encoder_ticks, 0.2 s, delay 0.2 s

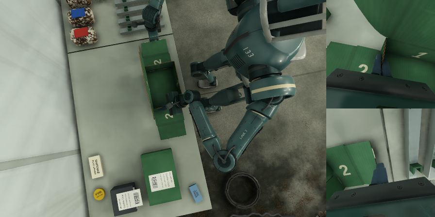R joints 100 42 -112 99 -85 75 -131, 475 -202 860, 0 -1 -100, 9 -100 1, 0. L joints 77 53 -99 128 -153 79 -88, 475 195 859, 70 8 -71, 10 -99 0, 2. Torso joints 337. Base. Camera 480 335 1822, -2 -14 -99, -99 11 0
3188,2527,776,3169,1080,2897,561,0,2929,2647,922,3504,305,2941,1049,2,337,0,0,2048

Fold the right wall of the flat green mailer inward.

3148,2528,765,3154,1054,2860,552,0,2920,2643,914,3497,287,2936,1053,0,336,0,0,2048
